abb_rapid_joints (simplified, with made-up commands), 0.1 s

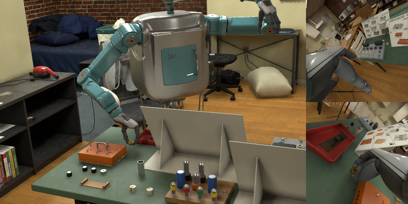R joints -23 41 13 111 68 -59 -46, 312 -363 46, 0 0 -100, 74 67 -1, 19, tips 15 29 125, 23 62 125, 6 63 125. L joints 82 58 -29 119 76 -115 45, 415 315 492, 0 0 -100, -100 0 0, 96, tips 15 12 123, 21 -106 124, 4 -106 125. Torso joints 389. Base. Camera 1996 -953 807, -88 37 -31, 41 91 -6
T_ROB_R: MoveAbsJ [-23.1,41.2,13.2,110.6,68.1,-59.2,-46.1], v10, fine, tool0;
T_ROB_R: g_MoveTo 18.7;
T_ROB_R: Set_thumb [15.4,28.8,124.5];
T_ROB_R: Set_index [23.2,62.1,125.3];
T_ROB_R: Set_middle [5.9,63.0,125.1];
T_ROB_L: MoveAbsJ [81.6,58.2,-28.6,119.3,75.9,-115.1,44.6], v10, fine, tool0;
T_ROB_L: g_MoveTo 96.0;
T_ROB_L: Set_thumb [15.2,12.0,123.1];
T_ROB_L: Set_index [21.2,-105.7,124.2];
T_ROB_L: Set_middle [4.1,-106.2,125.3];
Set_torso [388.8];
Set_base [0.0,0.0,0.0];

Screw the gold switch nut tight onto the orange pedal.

T_ROB_R: MoveAbsJ [-23.7,42.1,14.5,112.6,68.4,-60.2,-44.4], v80, fine, tool0;
T_ROB_R: g_MoveTo 3.3;
T_ROB_R: Set_thumb [15.7,39.8,121.9];
T_ROB_R: Set_index [22.5,57.4,124.0];
T_ROB_R: Set_middle [5.8,57.5,122.9];
Set_base [0.1,0.0,0.0];
